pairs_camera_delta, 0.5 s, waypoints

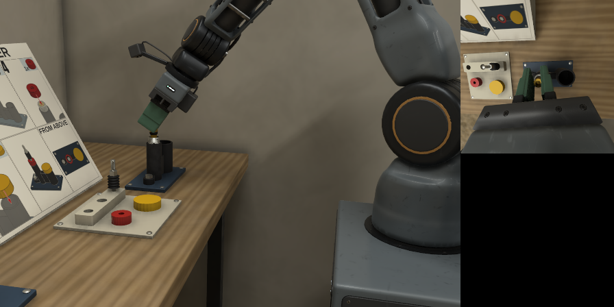R -155 -63 983, -59 77 24, 6 -25 97, 15. Camera 318, 3 -97 -25

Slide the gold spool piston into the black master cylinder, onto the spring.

position x=+0 y=+12 z=+3 rotation rx=+0.1 ry=-0.4 rz=-0.2 grip=-15
